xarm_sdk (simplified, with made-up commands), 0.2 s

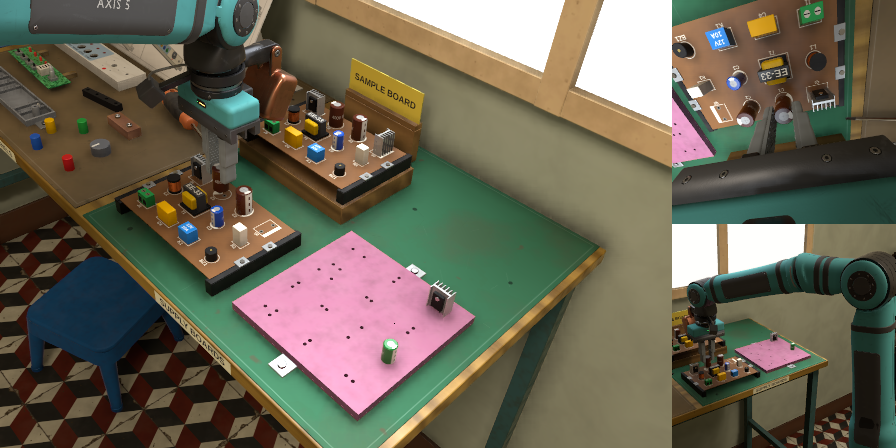R 625 200 54, 0 0 -100, -3 100 0, 21. Camera 219 -410 561, 56 53 -63, 73 -68 7
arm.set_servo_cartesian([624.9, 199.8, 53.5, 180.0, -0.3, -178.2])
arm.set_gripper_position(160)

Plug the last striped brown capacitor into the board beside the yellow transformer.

arm.set_servo_cartesian([625.9, 199.2, 52.3, 180.0, -0.3, -178.2])
arm.set_gripper_position(0)
